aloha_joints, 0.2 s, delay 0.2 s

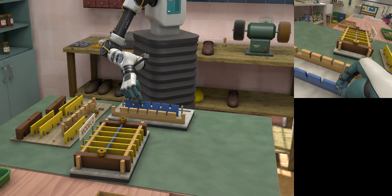R joints -8 31 105 10 -48 64, 469 -388 71, 37 29 -88, 75 -66 10, 0, tips 14 41 124, 23 55 125, 7 56 125, -10 38 59, -21 40 53. Torso joints 441. Base. Camera 1878 -1023 640, -85 40 -34, 43 90 0
[-0.139, 0.534, 1.824, 0.176, -0.838, 1.113, 0.00, 0.014, 0.041, 0.124, 0.023, 0.055, 0.125, 0.007, 0.056, 0.125, -0.010, 0.038, 0.059, -0.021, 0.040, 0.053, 0.441, 0.000, 0.000, 0.000]

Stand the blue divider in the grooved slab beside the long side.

[-0.107, 0.529, 1.819, 0.216, -0.891, 1.088, 0.00, 0.020, 0.075, 0.107, 0.020, 0.041, 0.119, 0.005, 0.041, 0.116, -0.010, 0.038, 0.059, -0.021, 0.040, 0.053, 0.441, 0.000, 0.000, 0.000]
